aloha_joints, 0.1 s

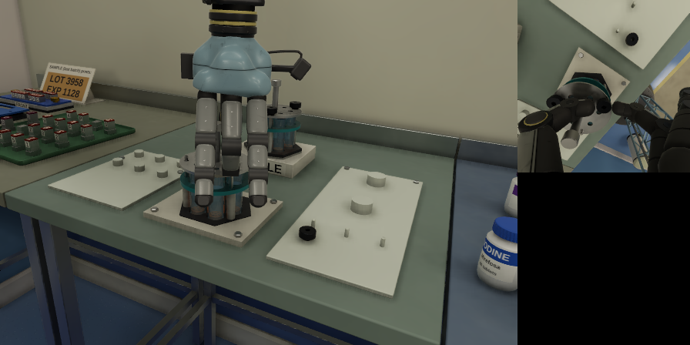R joints 13 83 -30 116 117 35 24, 382 -319 94, 0 0 -100, -96 -29 0, 26, tips 0 -26 158, 30 123 159, 0 23 160, -30 122 159. Torso joints 954. Camera -119 -462 295, 91 18 -37, 21 -98 4
[0.226, 1.440, -0.531, 2.027, 2.041, 0.603, 0.424, 0.17, 0.000, -0.026, 0.158, 0.030, 0.123, 0.159, 0.000, 0.023, 0.160, -0.030, 0.122, 0.159, 0.954]

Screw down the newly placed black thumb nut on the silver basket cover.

[0.225, 1.440, -0.529, 2.028, 2.050, 0.600, 0.428, 0.17, 0.000, -0.025, 0.158, 0.030, 0.125, 0.157, 0.000, 0.023, 0.160, -0.030, 0.124, 0.158, 0.954]
